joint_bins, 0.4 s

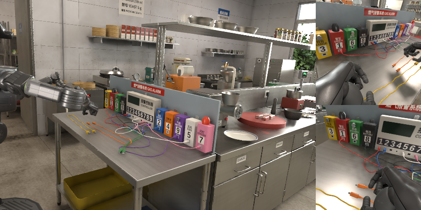R joints 40 81 -48 124 46 -47 90, 466 -312 83, 21 45 -87, 90 -43 0, 10, tips 18 29 106, 17 65 108, 7 43 74, -10 40 66, -21 40 59. L joints 65 4 -24 55 73 -86 -5, 580 -21 137, -47 -47 -74, -71 71 0, 10, tips 17 -29 107, 17 -65 108, 6 -43 75, -10 -40 67, -22 -39 59. Torso joints 249. Base. Camera -776 -1407 526, 88 42 -21, 44 -90 6

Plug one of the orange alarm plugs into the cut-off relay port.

125 114 125 122 115 125 131 8 129 133 126 129 123 126 128 128 127 128 128 127 128 128 127 128 128 128 127 128 128 128 27 128 128 128 128 128 128 128 128 128 128 128 128 128 128 128 128 128 128 128
